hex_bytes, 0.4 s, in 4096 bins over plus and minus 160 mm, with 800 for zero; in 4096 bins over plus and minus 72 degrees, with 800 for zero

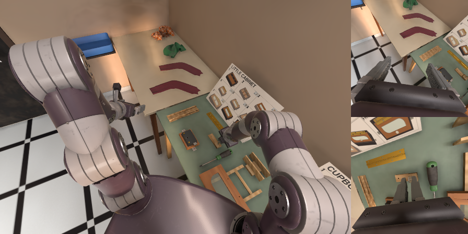R 270 767 407, 7 94 34, 41 29 -87, 14. L -201 553 474, 17 66 73, 96 5 -27, 94. Base. Camera 864, 0 81 59, 100 0 0

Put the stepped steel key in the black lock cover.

8007AC7EF6EE7807E8D8E8057FC813800800800000800800800
